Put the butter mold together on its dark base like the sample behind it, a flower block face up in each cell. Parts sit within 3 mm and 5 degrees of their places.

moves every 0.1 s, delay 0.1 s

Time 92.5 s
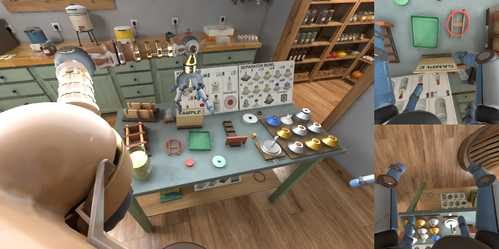C544 R650614282500600500421500561195t500390679i609500679m500609679r391500679e663587188 L505622413501600498429499429124t500572679i646500658m500428679r354500658e407551371 E537544

L546499476499513499500e535501515
L546499476500513499500e539503515
L546499476500513499500e540505514
L546500476499513499500e540503512
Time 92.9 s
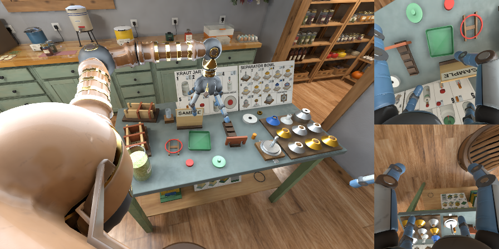C544 R650614282500600500421500561195t500390679i609500679m500609679r391500679e663587188 L526622402501600497416499445124t500572679i646500658m500428679r354500658e422552377 E537544

L546499477499513499500e543503511
L546499477500513499500e543503509
L546500476500513499500e543503507
L543501477500513499500e544506506
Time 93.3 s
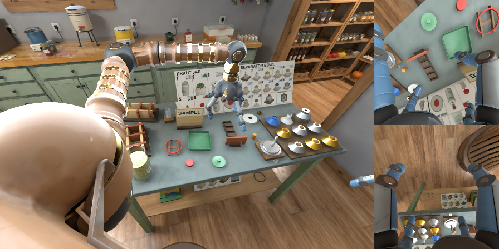C544 R650614282500600500421500561195t500390679i609500679m500609679r391500679e663587188 L547622392501600495407499464124t500572679i646500658m500428679r354500658e440552382 E537544

L539503480499513499500e541508504
L532514483499512499500e533511502
L525526487500510499500e528519502
L514534492500508499500e516523502
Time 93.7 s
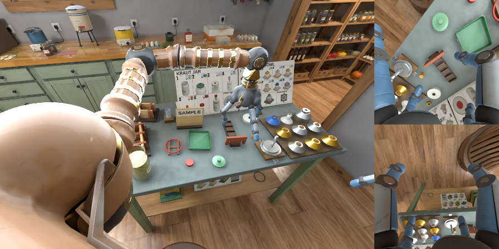C544 R650614282500600500421500561195t500390679i609500679m500609679r391500679e662586188 L563626384500600494402499482124t500572679i646500658m500428679r354500658e457554384 E537544

L504539497500506499500e508522501
L499535499500505498500
L498526500500504499500
L498516500
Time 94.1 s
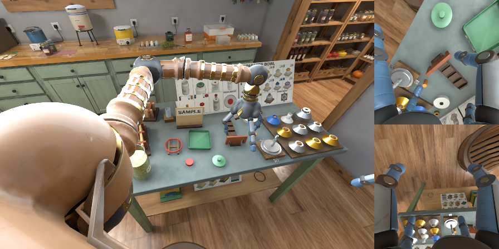C544 R650613282500600500421500561195t500390679i609500679m500609679r391500679e663586188 L566641382500600494400500492124t500572679i646500658m500428679r354500658e461563384 E537544

L498510499
L498504499
hold
L499499500500501499500
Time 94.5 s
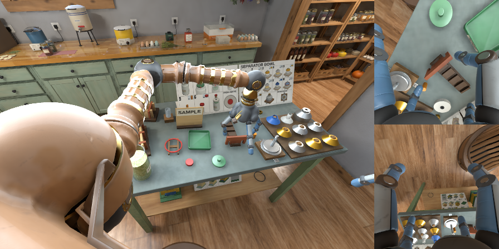C544 R650613282500600500421500561195t500390679i609500679m500609679r391500679e663586189 L566645382500600494400500493124t500572679i646500658m500428679r354500658e461566384 E537544

hold
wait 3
L498500500
L497500500
hold
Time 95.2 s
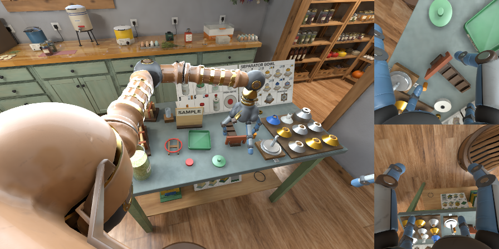C544 R650613282500600500421500561195t500390679i609500679m500609679r391500679e663586189 L566645382501600494400500494124t500572679i646500658m500428679r354500658e461566384 E537544

hold
hold
L499503500
L499508500
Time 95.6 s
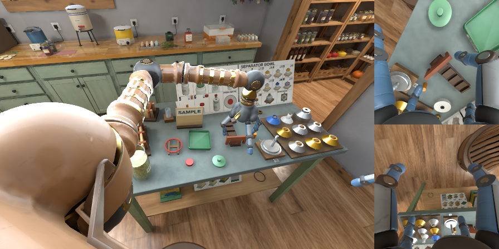C544 R650613282500600500421500561195t500390679i609500679m500609679r391500679e663586189 L565646382501600494400500493124t500572679i646500658m500428679r354500658e460567384 E537544

L499513499
L499515499
L499512499
L499506500501499501500
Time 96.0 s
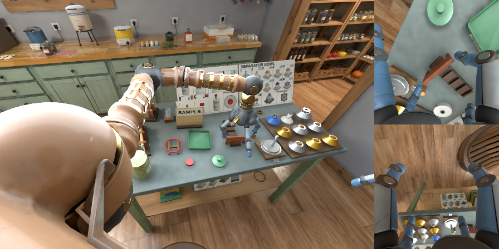C544 R650613282500600500421500561195t500390679i609500679m500609679r391500679e663586188 L566652382501600494400500493124t500572679i646500658m500428679r354500658e461570384 E537544

L499502500
L499500499500500500500
hold
hold
Lt500497500m500503500
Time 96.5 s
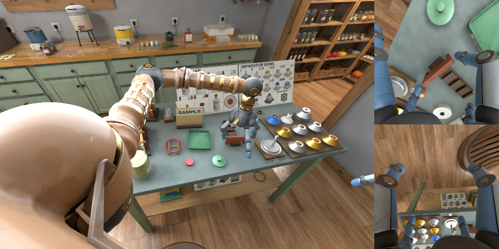C544 R650613282500600500421500561195t500390679i609500679m500609679r391500679e663586188 L566653382500600494400500493124t500572679i646500658m500428679r354500658e461571384 E537544

L499500499t500491500m500508500
L499501499t500488500m500512500
Lt500488500m500512500
L499501500t500497500m500505500
L499500500t500490498i495500504m500517497r503500503
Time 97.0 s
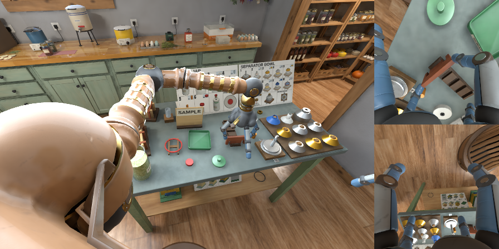C544 R650613282500600500421500561195t500390679i609500679m500609679r391500679e663586189 L566653382500600494400500493108t500563679i646500658m500435679r354500658e461571384 E537544

L499496499t500482495i493500506m500528493r507500506
L499489499t500479495i492500506m500531492r509500508e501494500
L498479500t500477494i492500506m500533491r508500506e502487501
L498470500500499500500i492500506r509500506e501484500
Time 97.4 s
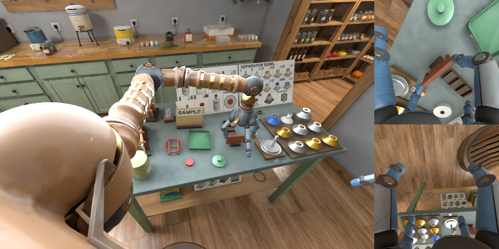C544 R650613282500600500421500561195t500390679i609500679m500609679r391500679e663586188 L566651382500600494400500493106t500562679i638500664m500437679r361500664e461570384 E537544

L499460499500497500500i492500505r506500504e501480500
L499451499501496500500i492500505r501500501e502475499
L499449499501496500500i492500505e502474498
L498449500500496500500i492500505r497500498e502474497
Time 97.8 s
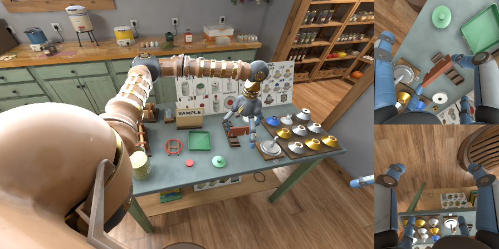C544 R650614282500600500421500561195t500390679i609500679m500609679r391500679e663586188 L566632382500600495401500488106t500562679i628500670m500437679r373500673e461560384 E537544

L492448503500495500500i491500505e496474497
L481455506500495500500e488478497
L468470511501492500500i495500502e476484497
L457484515501488500500i496500502e463490496
